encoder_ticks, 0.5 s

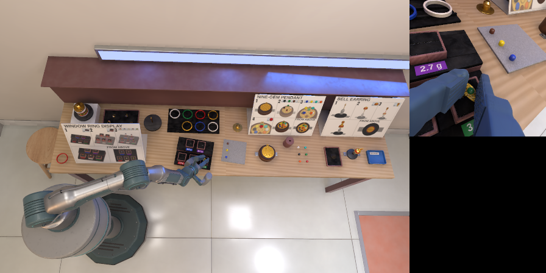R joints 64 75 81 140 34 18, 443 -660 47, 63 -50 -59, -62 -79 1, 14. Torso joints 312. Base. Camera -13 -637 1630, 36 0 -93, 11 -99 4
2781,2907,2966,3646,2433,2253,14,312,0,0,2048

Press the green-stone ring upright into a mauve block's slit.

2782,2906,2966,3652,2430,2252,27,312,0,0,2048
